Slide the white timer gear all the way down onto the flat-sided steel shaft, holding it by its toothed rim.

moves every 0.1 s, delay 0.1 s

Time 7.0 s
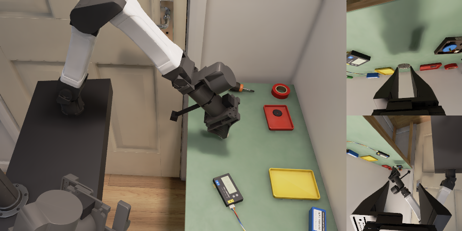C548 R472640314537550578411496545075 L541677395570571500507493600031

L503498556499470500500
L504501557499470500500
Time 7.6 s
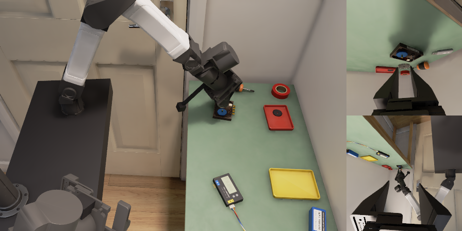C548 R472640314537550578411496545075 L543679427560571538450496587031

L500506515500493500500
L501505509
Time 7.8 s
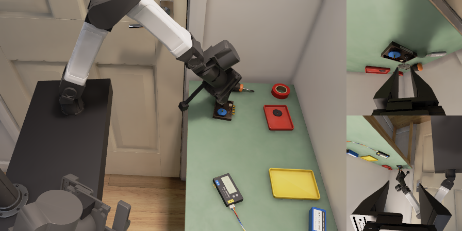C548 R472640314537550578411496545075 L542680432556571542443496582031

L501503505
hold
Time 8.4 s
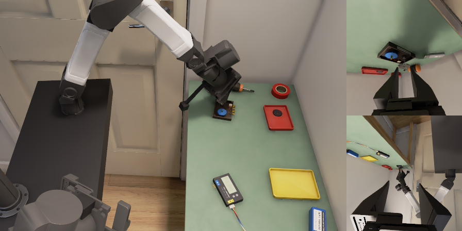C548 R472640314537550578411496545075 L543681433556571543443496582031

L503508504500499501500
L504509504
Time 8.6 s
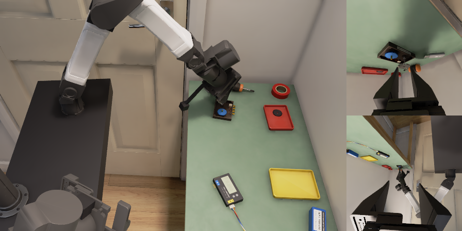C548 R472640314537550578411496545075 L543681433556571543443496582031

L503506503
L502504502
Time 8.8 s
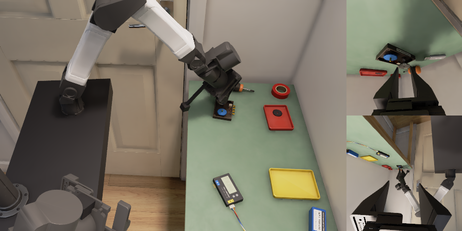C548 R472640314537550578411496545075 L543683434555572543442495582031

L502503502
L501504502
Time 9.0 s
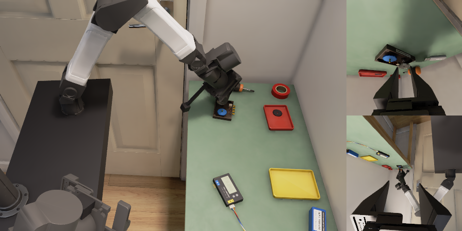C548 R472640314537550578411496545075 L543684434555572543442495582031

L500504501
L500504500
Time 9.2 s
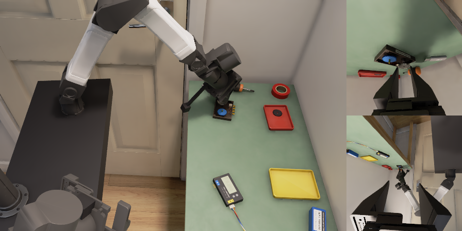C548 R472640314537550578411496545075 L544684434555571543442495582031

hold
L498504502
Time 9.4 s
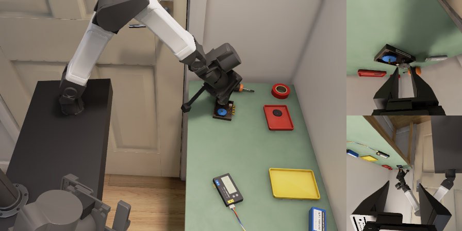C548 R472640314537550578411496545075 L544684434556571543442496582031

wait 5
L498505499
L498505500
L498505503
L498506500
L498506498
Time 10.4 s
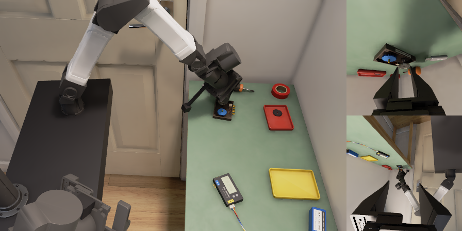C548 R472640314537550578411496545075 L544684435556571543442496581031

L498506499
L498505502
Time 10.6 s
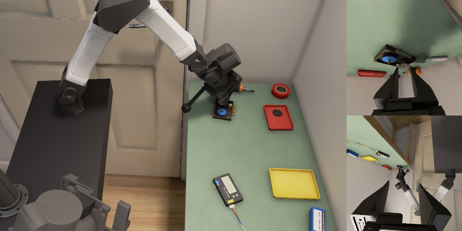C548 R472640314537550578411496545075 L544685434556571543442496582031

hold
hold
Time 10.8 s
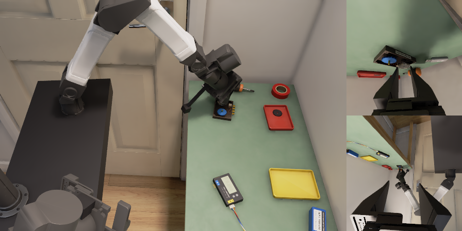C548 R472640314537550578411496545075 L544685434555571543442496581031

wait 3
L499504500
L500505501
L500506502
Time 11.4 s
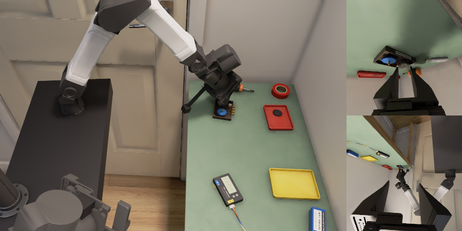C548 R472640314537550578411496545075 L544685434555571543442496582031

L500505500
L500505500
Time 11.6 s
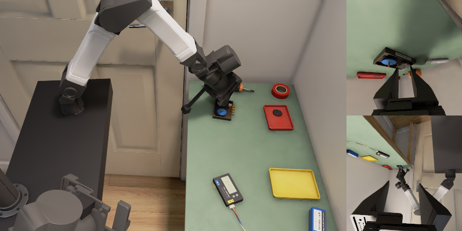C548 R472640314537550578411496545075 L544686435555571543442495581031

L500504501
L500504501
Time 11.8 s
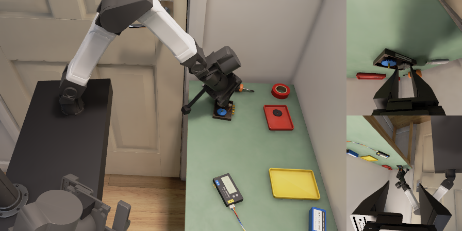C548 R472640314537550578411496545075 L544687434555571543442495582031

L499505501
L499505500
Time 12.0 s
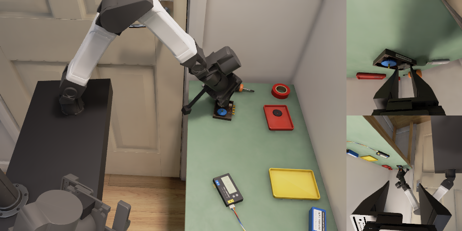C548 R472640314537550578411496545075 L544687434555571543442496582031

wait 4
L498505500500500502510
L498505500500500502506
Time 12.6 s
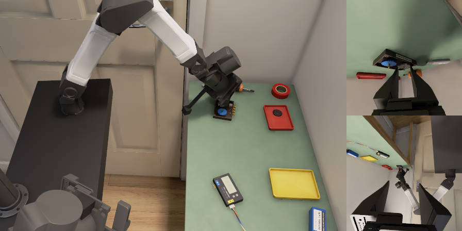C548 R472640314537550578411496545075 L545687434556571543442496582031

hold
hold
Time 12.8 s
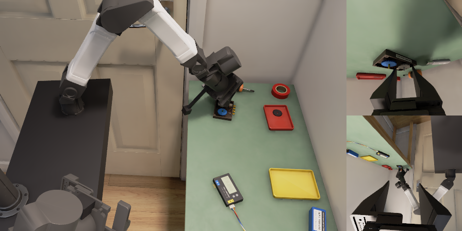C548 R472640314537550578411496545075 L545687434555571543442495582037

L499500501500500500500
L500493500
L498482499501500499500
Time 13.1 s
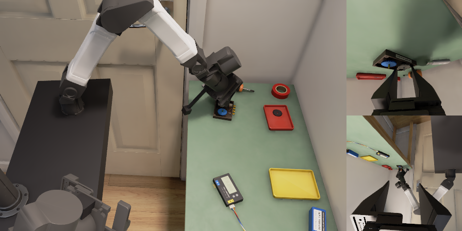C548 R472640314537550578411496545075 L545687435555571543442496581037

L496469499502500497500
L493460498503500495512
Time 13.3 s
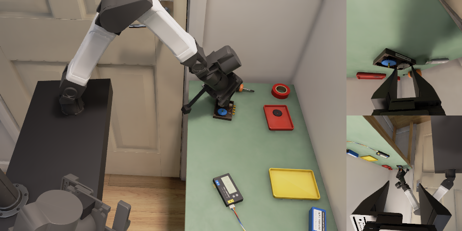C548 R472640314537550578411496545075 L544685434555571543442495582037

L489458497504500493500
L485466497504500494500
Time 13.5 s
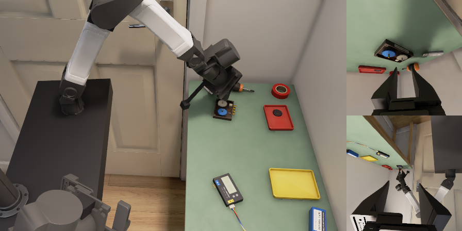C548 R472640314537550578411496545075 L542675434558568545442496581047

L483477497503500496500
L486487498502500497500
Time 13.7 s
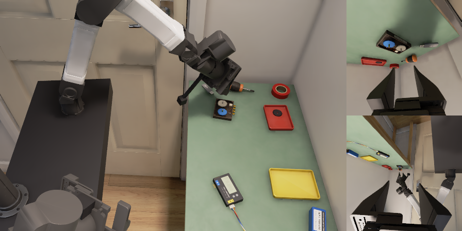C548 R472640314537550578411496545075 L540670433561564547442496581049

hold
hold
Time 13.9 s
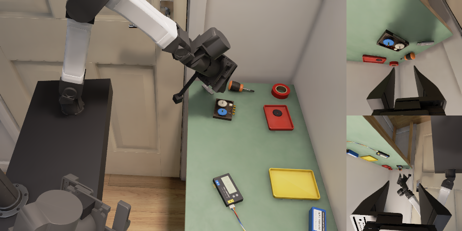C548 R472640314537550578411496545075 L537667433562563547442496581049

hold
hold
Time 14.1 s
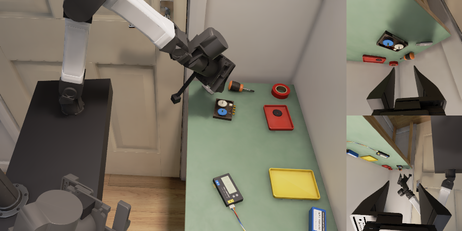C548 R472640314537550578411496545075 L537667433562563548442496581049

hold
hold
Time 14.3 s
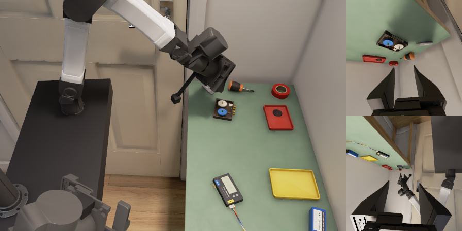C548 R472640314537550578411496545075 L537667433562563548442496581049

hold
hold
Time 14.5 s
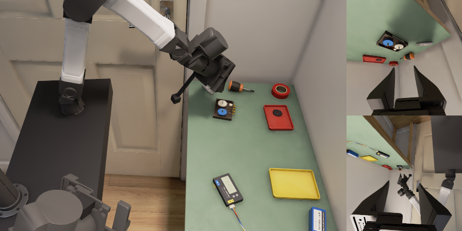C548 R472640314537550578411496545075 L537667433562563548442496581049

hold
hold
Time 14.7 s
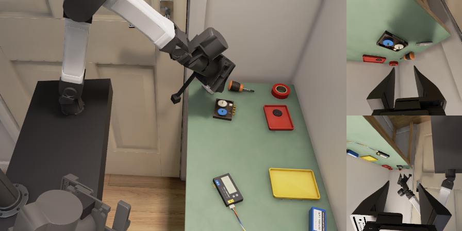C548 R472640314537550578411496545075 L537667433562563548442496581049

done
